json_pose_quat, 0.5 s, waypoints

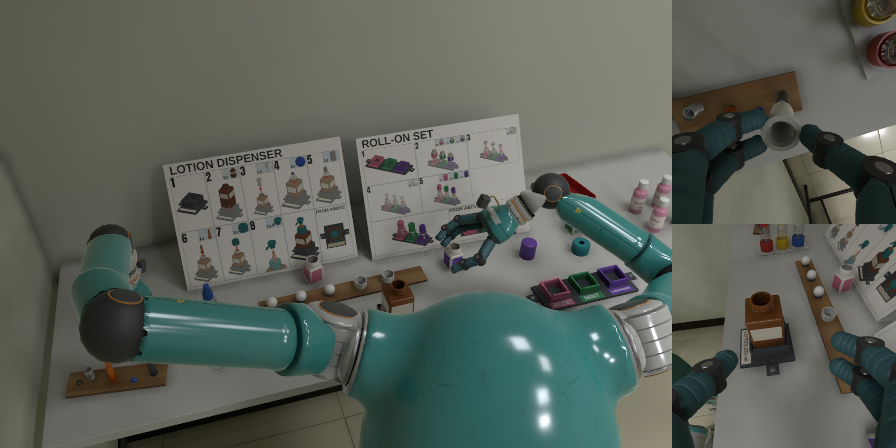R 423 -8 170, -12 82 -56, 99 16 1, 73, tips 0 -46 145, 12 45 147, -12 44 147. L 245 612 131, 2 0 -100, -14 -99 -1, 24, tips 0 20 145, 12 -21 147, -12 -20 146. Base. Camera -577 200 1058, 78 2 -63, 1 -100 -3
{"right": {"position": [0.423, -0.008, 0.170], "rotation": [0.353, -0.571, -0.674, -0.308], "gripper": 0.073, "thumb": [0.000, -0.046, 0.145], "index": [0.012, 0.045, 0.147], "middle": [-0.012, 0.044, 0.147]}, "left": {"position": [0.245, 0.612, 0.131], "rotation": [0.002, -0.997, 0.071, -0.011], "gripper": 0.024, "thumb": [0.000, 0.020, 0.145], "index": [0.012, -0.021, 0.147], "middle": [-0.012, -0.020, 0.146]}, "base": [0.000, 0.000, 0.000]}

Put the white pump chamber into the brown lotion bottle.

{"right": {"gripper": 0.074, "middle": [-0.012, 0.045, 0.147]}, "left": {"position": [0.253, 0.577, 0.229], "rotation": [-0.001, -0.995, 0.097, -0.013], "gripper": 0.009, "thumb": [0.000, 0.011, 0.142], "index": [0.012, -0.014, 0.144], "middle": [-0.012, -0.014, 0.145]}}
